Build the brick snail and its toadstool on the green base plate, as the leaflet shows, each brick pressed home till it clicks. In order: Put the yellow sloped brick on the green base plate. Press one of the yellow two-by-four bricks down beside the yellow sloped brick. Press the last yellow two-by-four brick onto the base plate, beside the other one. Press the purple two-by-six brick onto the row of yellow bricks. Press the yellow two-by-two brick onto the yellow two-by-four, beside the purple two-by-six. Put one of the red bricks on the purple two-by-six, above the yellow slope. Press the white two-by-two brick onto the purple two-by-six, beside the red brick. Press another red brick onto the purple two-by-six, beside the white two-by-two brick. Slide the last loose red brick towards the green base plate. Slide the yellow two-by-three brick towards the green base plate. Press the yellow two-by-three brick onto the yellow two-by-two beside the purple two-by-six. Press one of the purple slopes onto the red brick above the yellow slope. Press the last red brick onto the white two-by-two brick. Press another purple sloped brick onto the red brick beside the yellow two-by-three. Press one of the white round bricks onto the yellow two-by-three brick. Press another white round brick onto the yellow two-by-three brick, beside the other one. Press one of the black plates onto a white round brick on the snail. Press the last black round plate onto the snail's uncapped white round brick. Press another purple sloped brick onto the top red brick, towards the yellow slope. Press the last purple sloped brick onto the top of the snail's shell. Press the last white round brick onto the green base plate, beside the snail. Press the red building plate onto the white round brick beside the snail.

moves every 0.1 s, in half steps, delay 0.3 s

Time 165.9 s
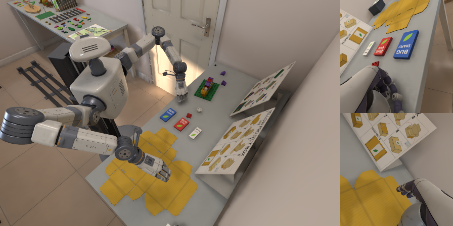C551 R484695326500600500597500477096t515488623i521606624m504606625r487607622l472604602e388606327 L514726464500600500491500600006t518469606i518440608m506456574r490460566l479460559e478659559

Lt501496497i501504497m500500497r500500497l500500497
Lt501495497i501505497l501500497
L504496501t500495498i501506498m500500497r500500497
L515480504m500500497r500500497l501499498
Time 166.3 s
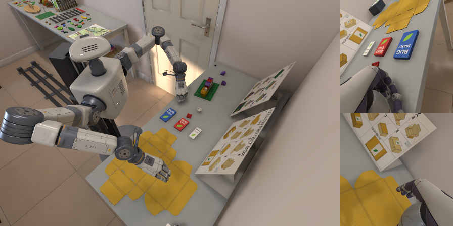C551 R484695326500600500597500477096t515488623i521606624m504606625r487607622l472604602e388606327 L514726464500600500491500600004t518468606i518441608m507457573r490460565l479461559e478659559

L531462507m500500497l500500498
L556450514498502499500i501506497m500500497r500500497l500500498
L578446520498504499500m500500497r500500497l500500498
L595444522496506499500e520486479
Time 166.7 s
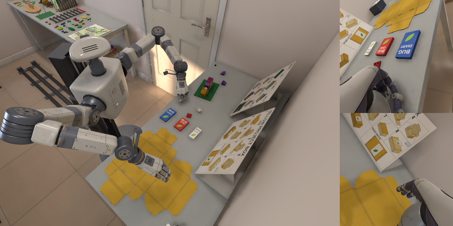C551 R484695326500600500597500477096t515488623i521606624m504606625r487607622l472604602e388606327 L517723465500600500491500600003t518467606i518441608m507456569r490460561l479460556e478658559

L599448524496506499500m500500497r500499497l500499498
L597452523499506498500
L591460523499504498500
L581470521498504499500m500499498r500499499l500499498
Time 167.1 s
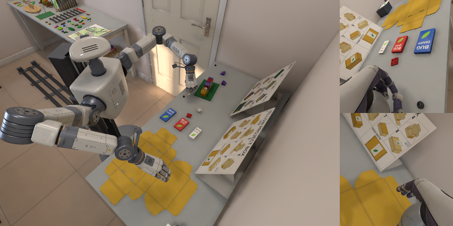C551 R484695326500600500597500477096t515488623i521606624m504606625r487607622l472604602e388606327 L535712469500600498494502600003t518467606i518441608m507456566r490460558l479460553e482656555

L570480517498502499500e531496463
L551494512e523494471
L531506507501502498500r499499499
L515512504
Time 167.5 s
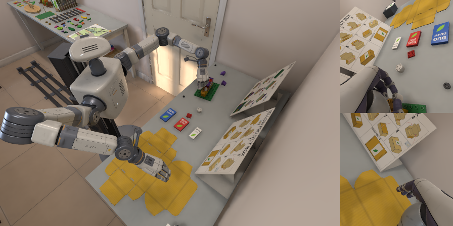C551 R484695326500600500597500477096t515488623i521606624m504606625r487607622l472604602e388606327 L552705473501600496497504600004t518467606i518441608m507456563r490458557l478458551e489656547

L506510502
L500506500
hold
hold
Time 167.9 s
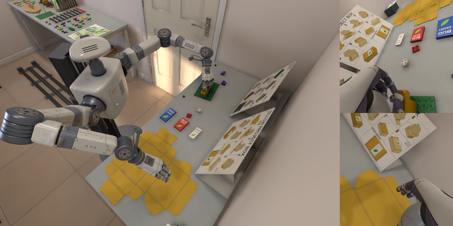C551 R484695326500600500597500477096t515488623i521606624m504606625r487607622l472604602e388607327 L556707475501600496498504600004t518467606i518441608m507455563r490458556l478458551e491656545

hold
L505508497
L508514494501498502500
L505514495
L502510499
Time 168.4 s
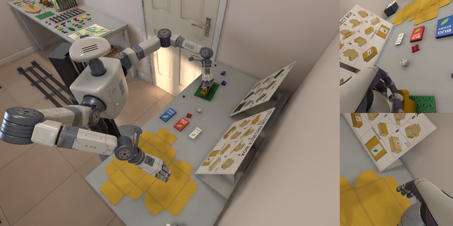C551 R484695326500600500597500477096t515488623i521606624m504606625r487607622l472604602e388607327 L556707474501600496498504600004t518467606i518441608m507455563r490458556l478458551e491656545

L502506501
hold
L501504502
hold
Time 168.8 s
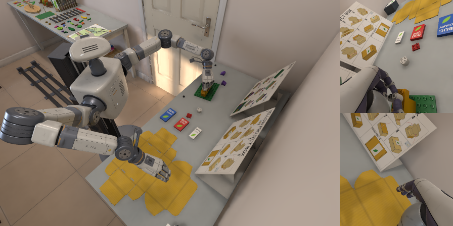C551 R483695326500600500597500477096t515488623i521606624m504606625r487607622l472604602e388607327 L557709474500600497498503600004t518467606i518441608m507455563r490458556l478458551e492657544

L501504502
L503504503
L501506502
L499508502
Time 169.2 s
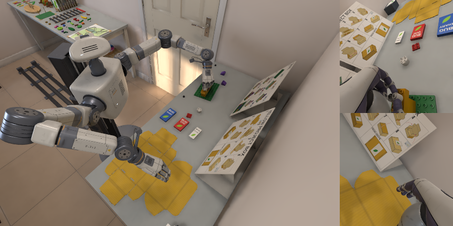C551 R483695326500600500597500477096t515488623i521606624m504606625r487607622l472604602e388607327 L557709474500600497498503600004t518467606i518441608m507455563r490458556l478458551e492657544

L499508502502500501500
hold
L500506500
hold
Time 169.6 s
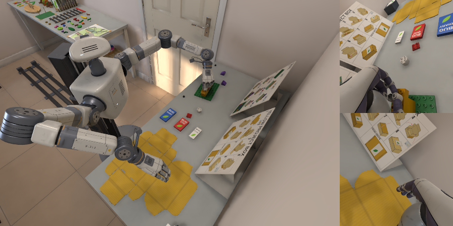C551 R483695326500600500597500477096t515488623i521606624m504606625r487607622l472604602e388607327 L557709474501600497497503600004t518467606i518441608m507455563r490458556l478458551e492657544

hold
L501504502
L501502502
L501502502498500499500
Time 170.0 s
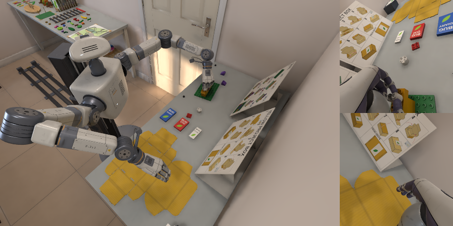C551 R483695326500600500597500477096t515488623i521606624m504606625r487607622l472604602e388607327 L557710474500600497497503600004t518467606i518441608m507455563r490458556l478458551e492657543

L502502501
hold
L504502501
hold
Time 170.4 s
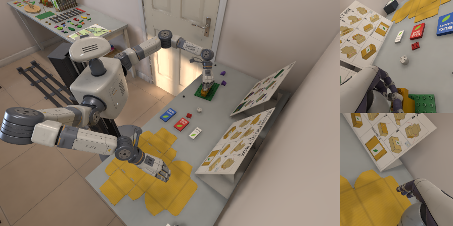C551 R484695326500600500597500477096t515488623i521606624m504606625r487607622l472604602e388607327 L557710474500600497497503600004t518467606i518441608m507455563r490458556l478458551e492657544

L501502502
hold
L498502501
L498504501
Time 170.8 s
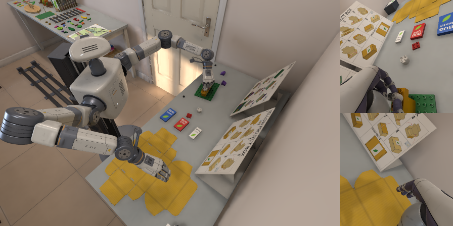C551 R483695326500600500597500477096t515488623i521606624m504606625r487607622l472604602e388607327 L557710474501600497497503600004t518467606i518441608m507455563r490458556l478458551e492657544

L500506500501500502500
L500506500
hold
hold
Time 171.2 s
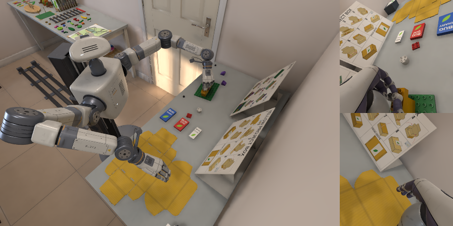C551 R483695326500600500597500477096t515488623i521606624m504606625r487607622l472604602e388607327 L557710474501600497497503600004t518467606i518441608m507455563r490458556l478458551e492658544

L500510500
L500516500
hold
hold
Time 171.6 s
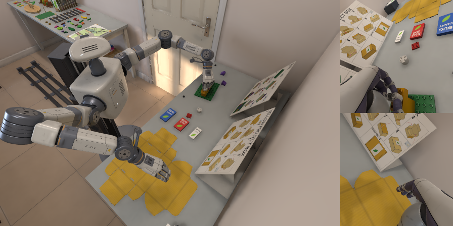C551 R483695326500600500597500477096t515488623i521606624m504606625r487607622l472604602e388607327 L557710474500600497497503600004t518467606i518441608m507455563r490458556l478458551e492658543

hold
L500504500t501498499i501503499
L500500500500500500500t499500500i500501500
L500498500t500502500i500498500
L502494501t500505502i499496500
L504474507500494500500t500509500i499490499m500501503r500501502l500501501
L509452519500484500500i499491500m500500506r501503503l501502505e489476511
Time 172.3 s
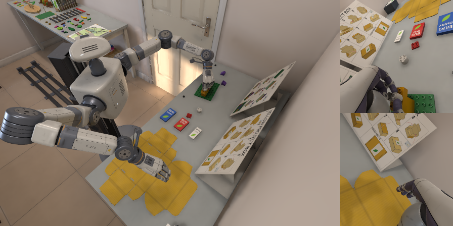C551 R484695326500600500597500477096t515488623i521606624m504606625r487607622l472604602e388607327 L557711474500600497497503600005t517468606i518440608m507455563r490458556l478458551e492658544

L517450542500466500500t499504499i499494500m500500506r500501506l500501504e476472527
L524462563499450502500i500499500m500500506r500501504l501502504e467476536
L530480577499442504500m500501505r500500503l500501504
L534492580499438504500m500501504r500500502l501501504
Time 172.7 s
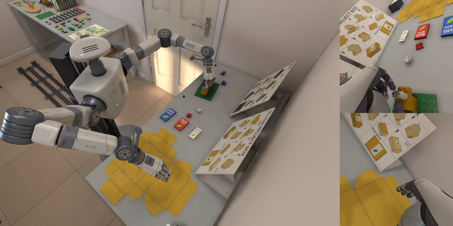C551 R484695326500600500597500477096t515488623i521606624m504606625r487607622l472604602e388606327 L560702480500600497481503598018t517476606i517430608m507456569r490460561l478460555e490654546

L534502578499436504500r500500502
L532506578499436502500r500500502
L532510578499438502500r500500502l500500501
L534514580499438502500r500500502e478492519
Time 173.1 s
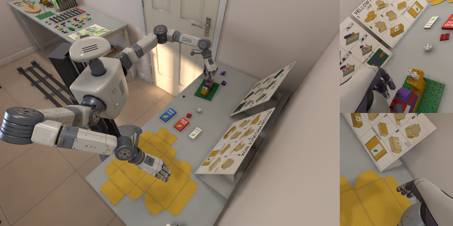C551 R484695326500600500597500477096t515488623i521606624m504606625r487607622l472604602e388607327 L566701494499600496446503584017t517476606i517430607m507457573r490460563l479461559e482653554

L534518580499438504500m500499501e482490514
L532518578499438502500e485490510
L532520579498436501500e489506511
L534520580498436501500e494510507
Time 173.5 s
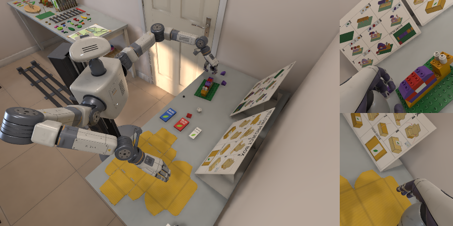C551 R484695326500600500597500477096t515488623i521606624m504606625r487607622l472604602e388607327 L573704512499600494413502548017t517476606i517430607m507457574r490460566l479461560e478652558

L533526582498436501500
L534526578498438501500e505512497
L532528578498438499500
L532528578498438499500
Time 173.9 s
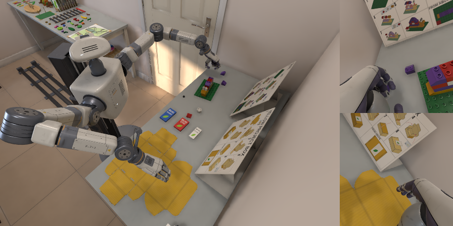C551 R484695326500600500597500477096t515488623i521606624m504606625r487607622l472604602e388607327 L580708529501600492400501506018t517476606i517430607m507456575r490460566l479461560e476653559

L532530579498436499500
L532532579498436499500
L531534575498438499500e535518470
L528532570498444499500
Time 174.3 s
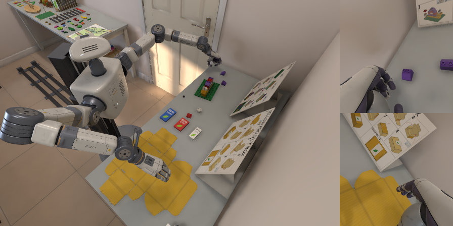C551 R484695326500600500597500477096t515488623i521606624m504606625r487607622l472604602e388607327 L585713542504600491405501468018t517476606i517430607m507456575r490460566l479461560e480655557

L525532561498450499500
L521530552499458498500
L515528535499470498500
L511528522500482500500
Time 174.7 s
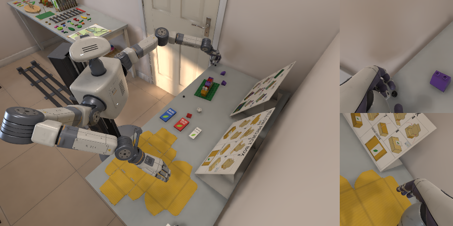C551 R484695326500600500597500477096t515488623i521606624m504606625r487607622l472604602e388606327 L591720557507599491425500434018t517476606i517430607m507456575r490460566l479461560e487659551

L506518510
L501508502
hold
hold
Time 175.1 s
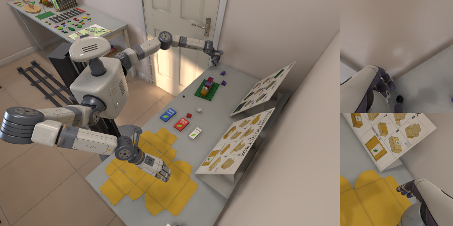C551 R484695326500600500597500477096t515488623i521606624m504606625r487607622l472604602e388606327 L594725562509599492436500423018t517476606i517430607m507456575r490460566l479461560e491662546

hold
L500508500t501495500i500505500
L498514499
L498514499500498500500
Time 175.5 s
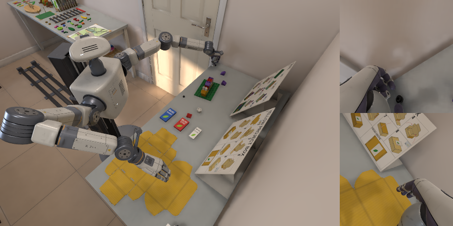C551 R484695326500600500597500477096t515488623i521606624m504606625r487607622l472604602e388606327 L593725562509599492436500423018t517476606i517430607m507456575r490460566l479461560e491662546

L500508500i500504500
Lt500499500
Lt500498500
Lt500501500i500501500
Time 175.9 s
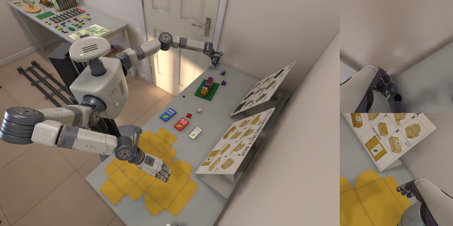C551 R484695326500600500597500477096t515488623i521606624m504606625r487607622l472604602e388606327 L593728562509599492436500423010t518471606i518436608m507456575r490460566l479461560e491663546

Lt500498499i500504499m500500498r500500499l500499499
Lt501500500i500501500m499500500r500500501l501500500
Lt500497501i500504501r500500501
Lt500496501i501504501m500500501r500500501
Li501505500
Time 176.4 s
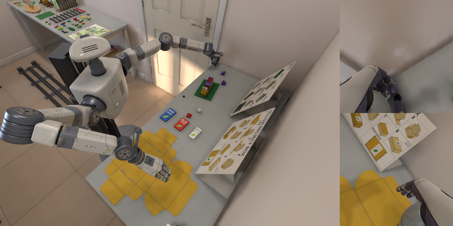C551 R484695326500600500597500477096t515488623i521606624m504606625r487607622l472604602e388606327 L593728562509599492436500423006t518469606i518440607m506456573r490460565l479461559e491663546

Lt500496500i501506500
L500502500t500499498i500503498r500500499
Lt500496497i500505496m500500497r500500497l500500498
L496494491500502500500i501505496l500500497
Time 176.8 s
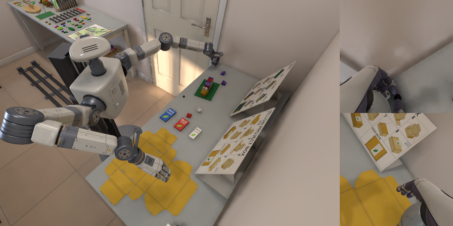C551 R483695326500600500597500477096t515488623i521606624m504606625r487607622l472604602e388606327 L593728562509599492436500423003t518467607i519442609m506456574r490460566l479461560e491663546

L489474472500504500500m500500497r500500497l501500497
L480456447500506500500m500500497r500500497l501500497
L470448421498508499500m500500497r500500497e474460526
L464450405498510499500e475460522
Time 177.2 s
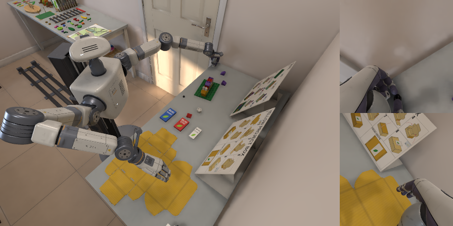C551 R484695326500600500597500477096t515488623i521606624m504606625r487607622l472604602e388606327 L593727561509599492436500423003t517467607i518442608m506456572r490460564l479461557e490662547

L462454398500510500500t501496497m500500497r500500497l500500498e482464514
L461456396499512502500e485470508
L461458394499512502500m500500497r500499497l500499498e491474502
L460458391498512501500e497476497
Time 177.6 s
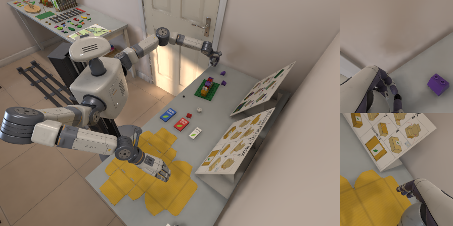C551 R483695326500600500597500477096t515488623i521606624m504606625r487607622l472604602e388606327 L587717545509599491431500427003t517467607i519442609m507456568r490460561l479461555e485654552

L462460392498512501500m500500497l500499499e501472490
L460462391499512502500
L460466391499512502500m500499498r499499499l500499499
L460468389498512501500
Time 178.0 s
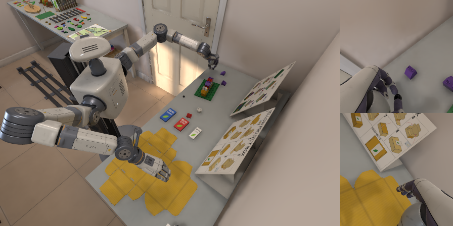C551 R484695326500600500597500477096t515488623i521606624m504606625r487607622l472604602e388606327 L579708523508599490426500433003t518467607i519442609m507456565r491460558l479460553e484649551

L460470389498512501500e517474469
L460474391499512502500r500498499l500499499e518470464
L459480393500512500500e520472458
L463490401499510502500
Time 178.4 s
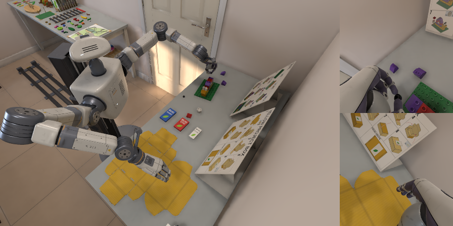C551 R484695326500600500597500477096t515488623i521606624m504606625r487607622l472604602e388606327 L571701501507599489420499439004t518467607i519442609m507455563r490459557l479459552e486644547

L468502414499508502500
L478516438498506501500
L485530463498504499500
L494530484
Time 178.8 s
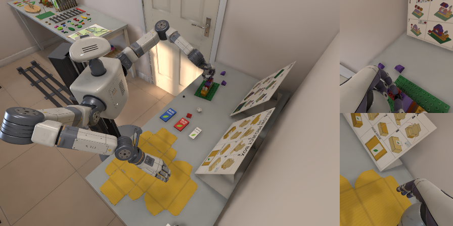C551 R483695326500600500597500477096t515488623i521606624m504606625r487607622l472604602e388607327 L563698480506599489416499445004t518467607i519442609m507455563r490457556l478458551e490640538

L499520496500502500500
L500510500
L500502500
hold
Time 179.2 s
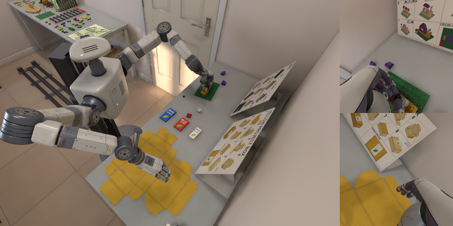C551 R484695326500600500597500477096t515488623i521606624m504606625r487607622l472604602e388607327 L560703473506599488415499447004t518467607i519442609m507455563r490457556l478458551e492641536

hold
L500506500
L500512500501498502500
L500514500
L502510501500500500500e501496496
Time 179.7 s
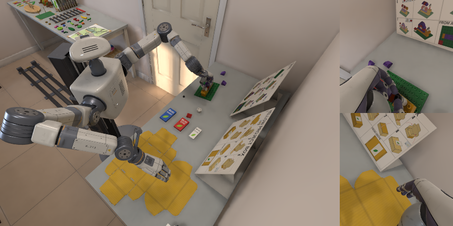C551 R484695326500600500597500477096t515488623i521606624m504606625r487607622l472604602e388607327 L560704473505599488415498448004t518467607i519442609m507455563r490457556l478458551e493642536

L502506501
L502502499
L502502501
L501502502
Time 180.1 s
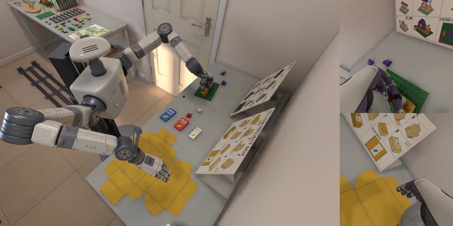C551 R484695326500600500597500477096t515488623i521606624m504606625r487607622l472604602e388607327 L561706473505599488415498447004t518467607i519442609m507455563r490457556l478458551e493641535

hold
L502502501
L500506500
L498508499
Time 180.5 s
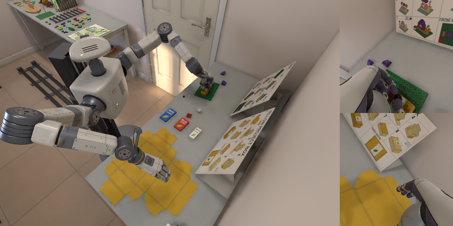C551 R483695326500600500597500477096t515488623i521606624m504606625r487607622l472604602e388607327 L561706473505599488415498448004t519467607i519442609m507455563r490457556l478458551e493642535

hold
L498506499501500502500t499497499
hold
hold
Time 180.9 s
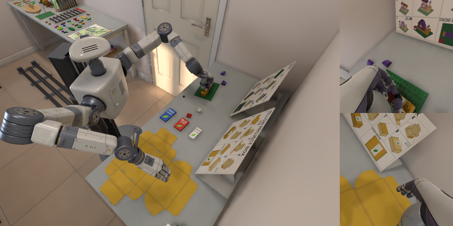C551 R483695326500600500597500477096t515488623i521606624m504606625r487607622l472604602e388607327 L561706473505599488415498448004t519467606i519441609m507455563r490457556l478458551e493642535

hold
L499504502499500498500
L500500500
L500500500499500498500
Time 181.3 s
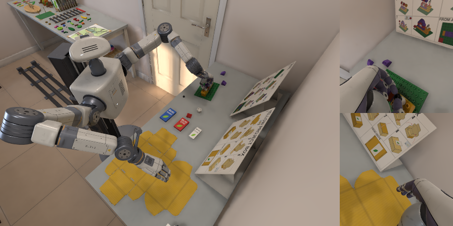C551 R483695326500600500597500477096t515488623i521606624m504606625r487607622l472604602e388607327 L561706473504599489415498447004t518467607i519442608m507455563r490457556l478458551e493642535

L499500498
L501500498
L502500499
hold
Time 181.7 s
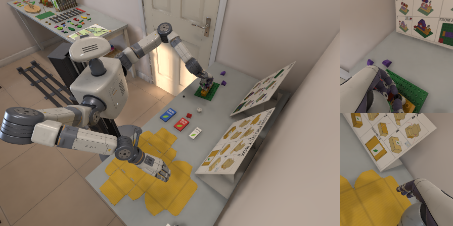C551 R484695326500600500597500477096t515488623i521606624m504606625r487607622l472604602e388607327 L561706473506599488415499448004t518467607i519442608m507455563r490457556l478458551e493642536

L502500501
L499500502
L498502501
hold
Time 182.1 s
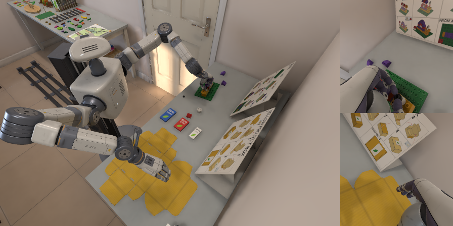C551 R484695326500600500597500477096t515488623i521606624m504606625r487607622l472604602e388607327 L561706473506599488415499448004t518467607i519442608m507455563r490457556l478458551e493642536

L498504499
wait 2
L500512500499500502500
L498516499
L498514499
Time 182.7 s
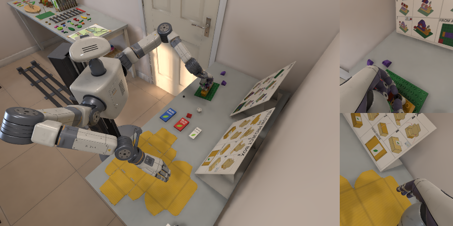C551 R483695326500600500597500477096t515488623i521606624m504606625r487607622l472604602e388607327 L561706473506599488415499448004t518467607i519442608m507455563r490457556l478458551e493642536

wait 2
L500504500t500498499i500503499
L502500499t500500501i500501500
L502498499500500500500t500502500i500498500
L498496499t500505501i500495500
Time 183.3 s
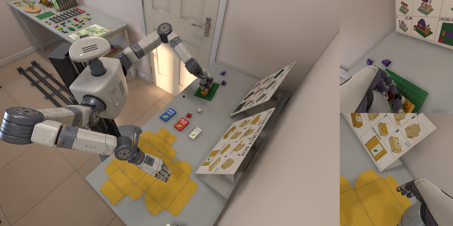C551 R483695326500600500597500477096t515488623i521606624m504606625r487607622l472604602e388607327 L560707473506599487415498448004t518467607i519442608m507455563r490457556l478458551e493643536

L485484500502496501500t500510501i499489500m500501503r500501502l500501501
L467474499504492501500t500507501m500501507r500503503l501503503
L438486497506484502500t499503499i499494500m500502507r500502506l500501504e492478498
L413508499507478504500m500500506r500501504l500501503e495482495
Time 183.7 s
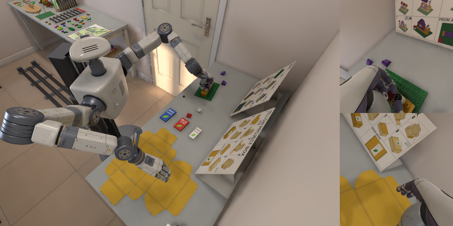C551 R484695326500600500597500477096t515488623i521606624m504606625r487607622l472604602e388607327 L559705473506599488416498446015t518475608i518434608m507456564r490458557l478459551e493642536

L401532499510476507500m500500505r500500503l500499504e503490488
L399544499510476507500r500500502l501501504e509496482
L407554497509478507500r500500502l501501504
L418558498507478506500r500500502
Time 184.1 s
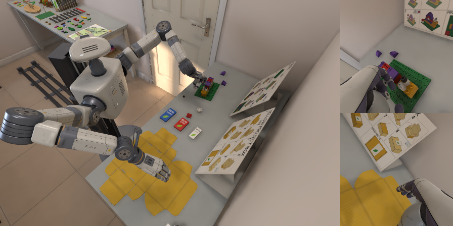C551 R483695326500600500597500477096t515488623i521606624m504606625r487607622l472604602e388607327 L544706473505600493423499436017t517476607i517430608m507457572r490460562l478460555e492639535

L434558498507482506500r500500502
L451554499505488505500r500500502
L471548500503494505500
L485540500
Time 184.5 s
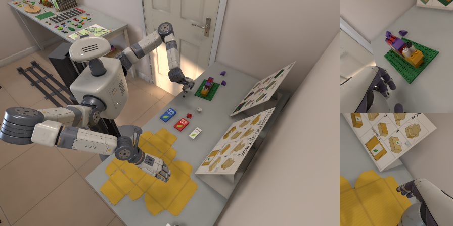C551 R483695326500600500597500477096t515488623i521606624m504606625r487607622l472604602e388607327 L527717473502600499434500425017t517476607i517430608m507457574r490460564l479461559e495641531

L496524499
L498508499
L500500500
L500500500500498500500
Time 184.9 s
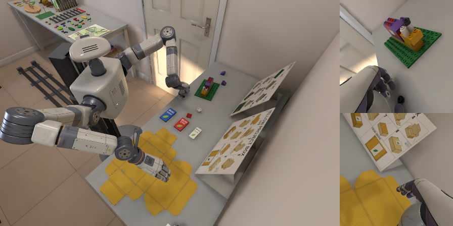C551 R484695326500600500597500477096t515488623i521606624m504606625r487607622l472604602e388607327 L523725473500600500436500424017t517476607i517430608m507457574r490460566l479461559e498645528

hold
L500500500
L500502500t501495500i500505500e500494500
L500510500e502496494
L500514500i500505500e504502495
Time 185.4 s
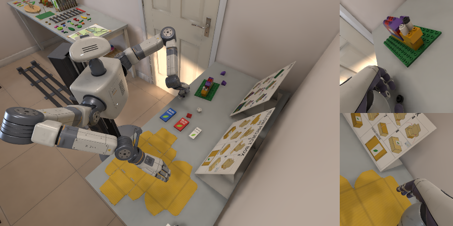C551 R484695326500600500597500477096t515488623i521606624m504606625r487607622l472604602e388607327 L523726473500600500436500423017t517476607i517430608m507457574r490460566l479461559e498645528

L500512500i500504500
L500506500t500499500
Lt500498500
Lt500500499i501502499
